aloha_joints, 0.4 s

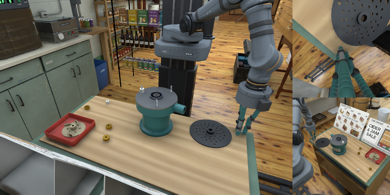R joints -46 2 53 99 -8 33 36, 446 389 845, 0 0 -100, 0 -100 0, 16. Torso joints 807. Base. Camera 1078 255 1334, -78 -34 -52, -38 92 -2
[-0.811, 0.033, 0.924, 1.727, -0.136, 0.569, 0.627, 0.13, 0.807, 0.000, 0.000, 0.000]

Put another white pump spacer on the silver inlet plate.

[-0.799, 0.026, 0.808, 1.754, -0.165, 0.672, 0.595, 0.08, 0.807, 0.000, 0.000, 0.000]
